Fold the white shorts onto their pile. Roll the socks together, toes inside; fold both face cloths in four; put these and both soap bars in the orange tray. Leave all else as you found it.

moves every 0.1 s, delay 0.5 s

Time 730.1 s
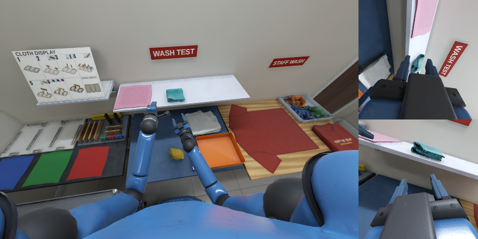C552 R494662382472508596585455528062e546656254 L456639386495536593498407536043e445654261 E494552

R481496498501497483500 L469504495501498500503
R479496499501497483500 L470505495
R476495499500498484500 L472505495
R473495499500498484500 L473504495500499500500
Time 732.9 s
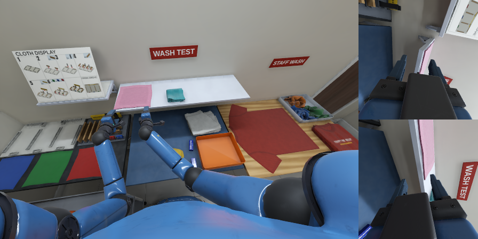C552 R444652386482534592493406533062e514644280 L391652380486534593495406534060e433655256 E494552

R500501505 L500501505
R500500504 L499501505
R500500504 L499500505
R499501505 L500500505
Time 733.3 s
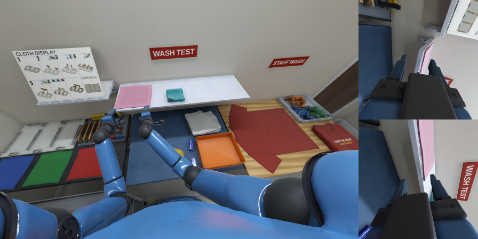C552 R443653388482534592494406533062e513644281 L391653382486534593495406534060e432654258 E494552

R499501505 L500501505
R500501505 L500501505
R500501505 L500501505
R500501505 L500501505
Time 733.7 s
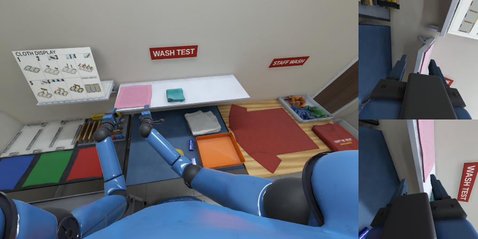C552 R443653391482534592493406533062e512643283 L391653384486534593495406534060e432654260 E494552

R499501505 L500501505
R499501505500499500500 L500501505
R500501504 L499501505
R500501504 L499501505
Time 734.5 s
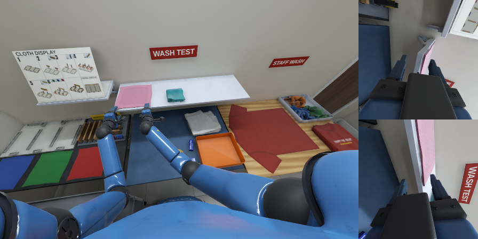C552 R443654395481534592493406533062e511641286 L391654389486534593495406534060e430653263 E494552

R500502505 L499502505
R500502505 L500502504
R499501504 L500502504
R499501504 L499502505
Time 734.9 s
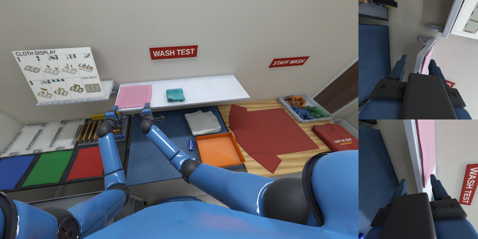C552 R443655397481534592493406533062e510640287 L391655391486534593495406534060e430652265 E494552

R500501505 L499501505
R500502505 L500501505
R500502505 L500502504
R500502505 L500502504
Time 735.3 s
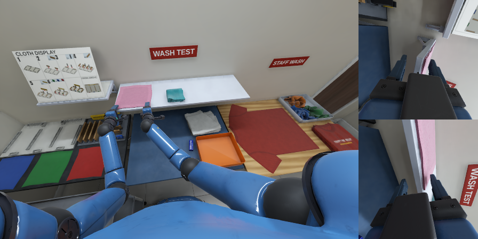C552 R442656400481534592493406533062e510638289 L391656394486534593496406534060e429652267 E494552

R500502504 L500501504
hold
hold
hold
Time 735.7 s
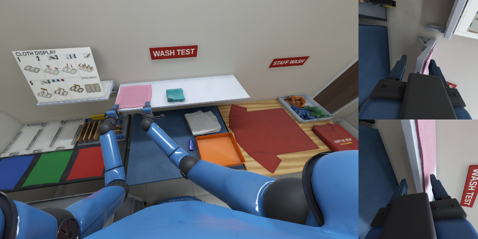C552 R442657402481534592493406533062e509637291 L390657396486534593496406534060e429651269 E494552

hold
hold
R500501500 L500501500
R500502500 L500502500
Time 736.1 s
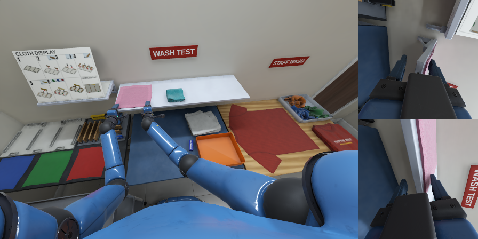C552 R442658404481534592493406533062e508636292 L390658398486534593496406534060e428650270 E494552

R500502500 L500502500
hold
L500502499
hold
R500501500 L500502500
hold
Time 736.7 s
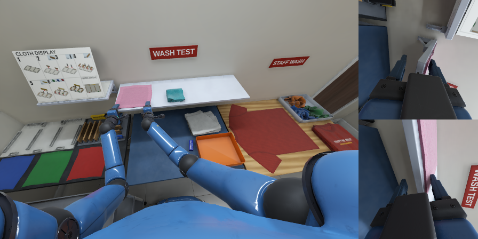C552 R442658404481534592493406533062e508636292 L390658398486534593496406534060e428650270 E494552

R500502500 L500503500
hold
R500501499 L500503499
R500501497 L500503497
R500502495 L501503494
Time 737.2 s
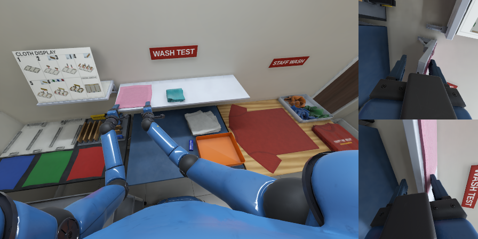C552 R442658404481534592493406533062e508636292 L390658398486533593496406533061e428651270 E494552

R501502493 L501503492
R501502491 L501503491
R501502490 L501503490
R501502491 L500503490
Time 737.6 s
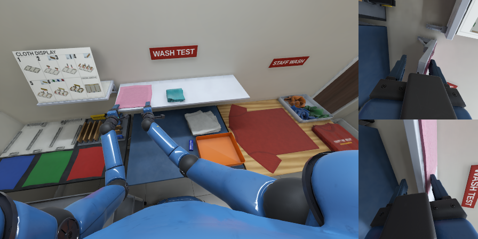C552 R442658404481534592493406533062e508636292 L390658398486533593496406533061e428651270 E494552

R500502491 L500504490
R500503491 L500504491
R501503491 L500504491
R501502493499500500497 L501504492
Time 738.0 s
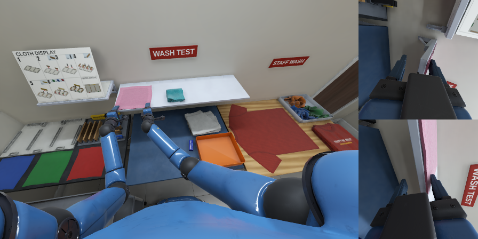C552 R442659400481534592493406533062e509638290 L390658394486533593496406533061e429652267 E494552

R500503494499500500497 L501504493
R500503495 L500504495
L500504497
R500503499
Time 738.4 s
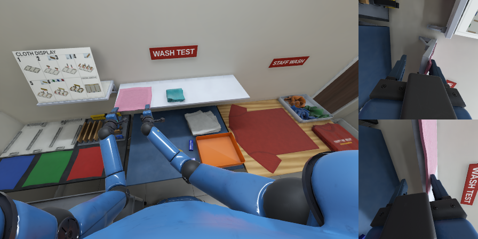C552 R442659396481533592494406533062e511640287 L391658390486533593496406533061e430653264 E494552

hold
hold
hold
hold
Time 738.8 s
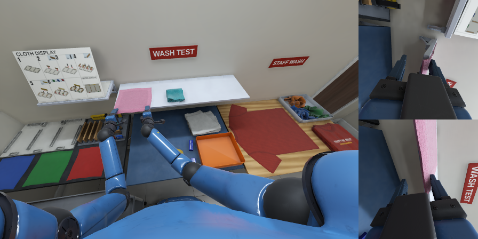C552 R443658394481533592494406533060e511642285 L391658388486533593496406533061e431654262 E494552

hold
R500502500501500499495 L500503500501500499494
R499500500505501500500 L499500501504500500500
R499498501508501501490 L499498501507501501489
R499497501510500502500 L500497501510501501500
R500499500510500502494 L500500500511500501494
R500498500510500502500 L499499500511500502500
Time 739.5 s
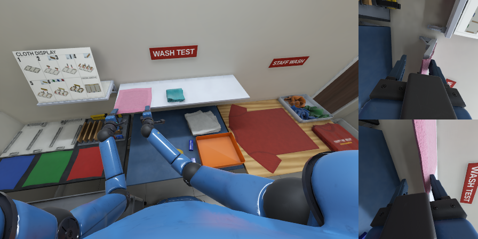C552 R443658394481533592494406533060e512642285 L391658388486533593496406533061e431654261 E494552

R499499500509500501490 L499499500508500501490
R499497501 L499497500504499500500
R500497501500500500491 L499499500500499500490
R500495501 L499497501
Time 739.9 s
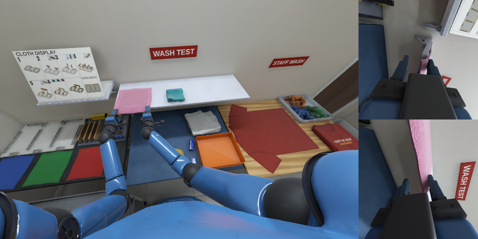C552 R443657394481522596495402521050e512642284 L391657388487522597497402522050e432654259 E494552

R499497501500500500490 L499498501499500500490
R499495501 L499496501
R500495500500500500492 L499497500499500500492
R500495500500500500492 L499495500500500500492
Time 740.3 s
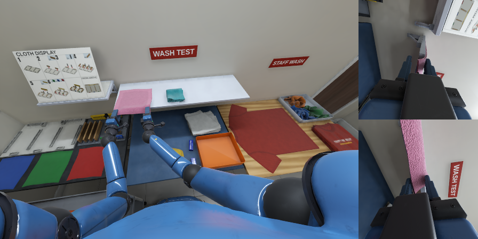C552 R442656394481510598497400509035e512643284 L391656388486509599498400509035e432654258 E494552

R500495500 L500497500
hold
L500499501500500500495
hold
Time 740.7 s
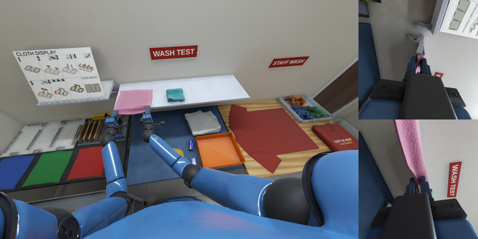C552 R442653394481510598497400509016e512643283 L391653388486510598498400510016e433655258 E494552

hold
hold
hold
hold
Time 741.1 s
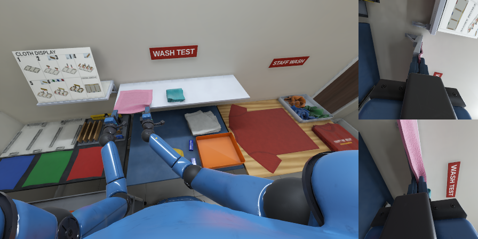C552 R442652394481510598497400510007e513643283 L391652387486510598498400510006e433655257 E494552

hold
hold
hold
R500500500500500500507
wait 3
R500499500500500500485
hold
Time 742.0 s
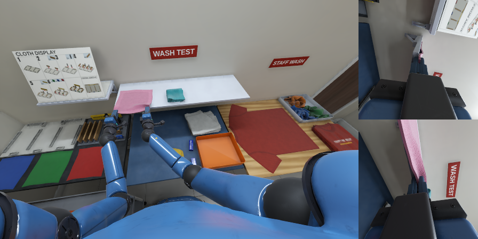C552 R442652394481510598497400509007e513643283 L391651388486509599498400509003e433654257 E494552

R500500500
hold
hold
hold
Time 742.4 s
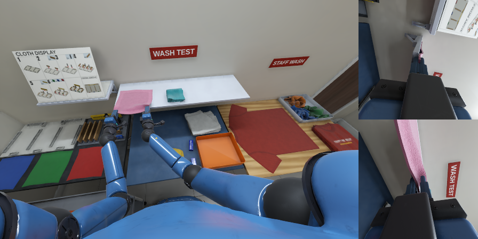C552 R442652394481510598497400509014e513643283 L391651388486509599498400509003e433654257 E494552

hold
hold
hold
hold
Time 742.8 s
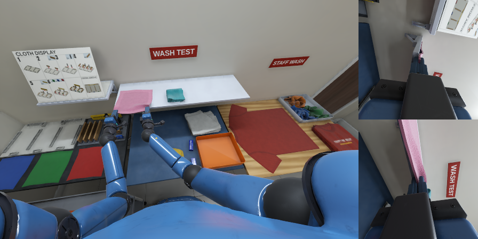C552 R442651394481510598497400509007e513643283 L391651388486509599498400509003e433654258 E494552

hold
R500495500499500500500 L500496499498500500500
R500490500497500500500 L500491499497501500500
R501486500496500500500 L500485500496500499500
R502482500495500499500 L501481500495500499500
R503479500495500499500 L502479499495500500500
R503478500494500499500 L502478499494500500500
R504478501493500499500 L503477500493500499500
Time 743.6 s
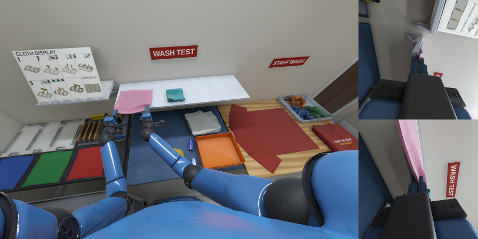C552 R442650394481511598497401511007e513643282 L391650387486511598498401511003e433654257 E494552

R504479501493500499500 L503478501493500499500
R505480502493500498500 L504480503492500499500
R506479503492500498500 L506480504492500498500
R507479504492500498500 L507479504492500498500
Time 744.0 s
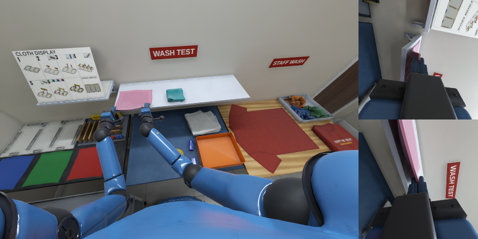C552 R443642394481519596496402518007e513643283 L391642387486519597498402519003e432654260 E494552

R507479503492500498500 L507479503492500499500
R507479503492500499500 L508479503492500499500
R508479503492500499500 L508479503492501499500
R509480503492500498500 L508479503492501499500
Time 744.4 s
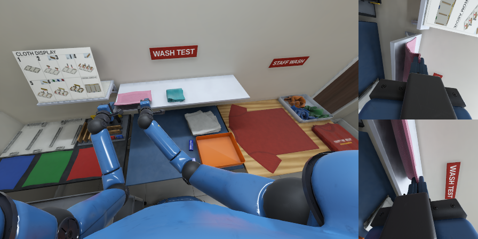C552 R445632394481529594494404529007e511641286 L393633388486530594496405530003e429652266 E494552

R508479503493500498500 L508479503492500499500
R508479504493500498500 L508479504492500499500
R508479504493500499500 L508479504493500499500
R508479504493500499500 L508480504493500499500
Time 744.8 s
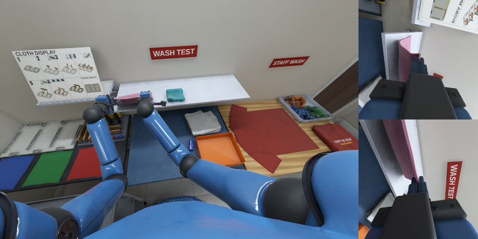C552 R448623396482541589492409540007e508636291 L396623389487541590494409541003e427648275 E494552

R509480504493500498500 L508480504493500499500
R510480505493501498500 L508479504493500499500
R509480505493501499500 L509480505492500499500
R509480505493500499500 L509480505492500499500
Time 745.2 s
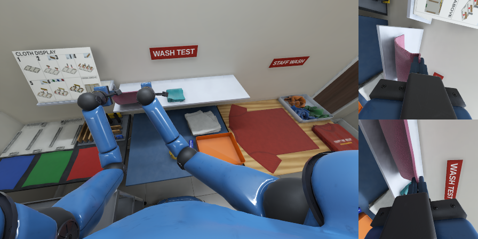C552 R452614397483551584490414550007e506630298 L400614391488552585493414551003e425642287 E494552

R509480505493500498500 L509480505493500499500
R508481505493500499500 L509481505494500499500
R508483505494500499500 L507483505495500499500
R507486504496500499500 L505486504496500499500
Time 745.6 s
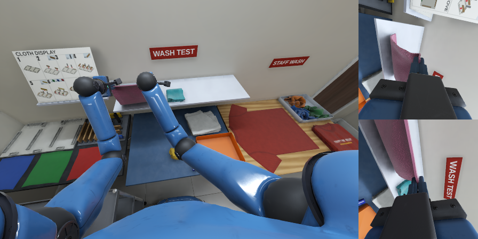C552 R456605399485560578488420559007e503623305 L403605393489560579492420560003e424634298 E494552

R504490502497500499500 L505490503497500499500
R502494501 L503495501
L501498500499500500500
hold
